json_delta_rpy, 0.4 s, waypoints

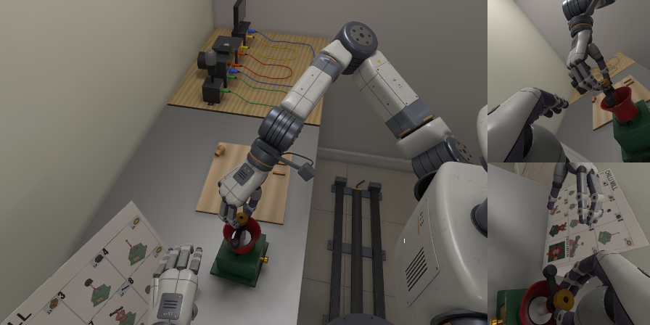R 487 -26 194, 2 1 -100, 64 77 2, 21, tips 15 28 124, 23 65 125, 7 64 125, -10 43 56, -22 42 51. L 538 150 203, 10 -57 -82, -15 81 -57, 96, tips 15 12 123, 21 -106 124, 4 -106 125, -13 -107 122, -28 -104 102. Base. Camera 375 408 835, 17 -67 -72, -97 -24 0

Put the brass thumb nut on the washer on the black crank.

{"right": {"position": {"x": -0.6, "y": 0.3, "z": -1.0}, "rotation": {"roll": -1.0, "pitch": 1.0, "yaw": -19.6}, "grip": 0.06, "thumb": {"thumb_x": 1.8, "thumb_y": 19.9, "thumb_z": -6.4}, "index": {"index_x": -1.6, "index_y": -10.1, "index_z": -3.9}, "middle": {"middle_x": -0.5, "middle_y": -9.4, "middle_z": -3.5}, "ring": {"ring_x": -0.1, "ring_y": 0.2, "ring_z": -0.3}, "little": {"little_x": 0.4, "little_y": 0.0, "little_z": 0.0}}, "left": {"position": {"x": 0.3, "y": 0.0, "z": -0.2}}}
